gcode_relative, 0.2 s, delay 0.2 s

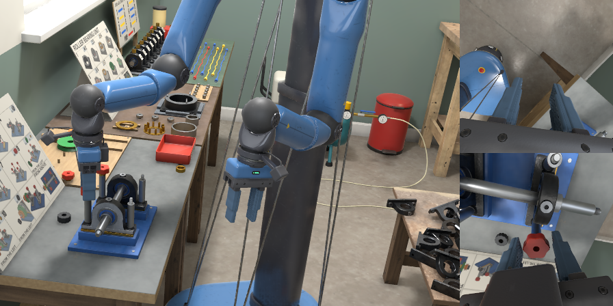R 580 -71 133, 0 0 -100, 45 89 0, 44. L 419 277 179, 13 2 -99, 94 -32 12, 40. Base. Camera 1267 1032 832, -66 -63 -41, -72 69 9

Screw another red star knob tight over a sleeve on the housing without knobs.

T1 G91 G1 X0.0 Y0.0 Z0.0 A0.0 B0.0 C6.1 S32.1
